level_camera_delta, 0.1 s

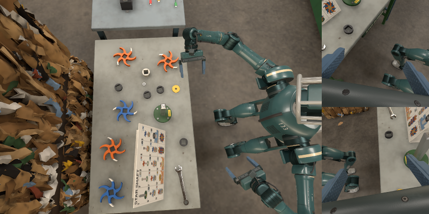R 186 1014 462, 14 63 -76, -98 0 -18, 110. L 391 1019 -20, -28 74 61, 90 -1 43, 110. Base. Camera 1332, 1 97 26, 100 -1 0

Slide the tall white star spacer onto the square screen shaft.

R500500500 L500500500500500500500 B504498499
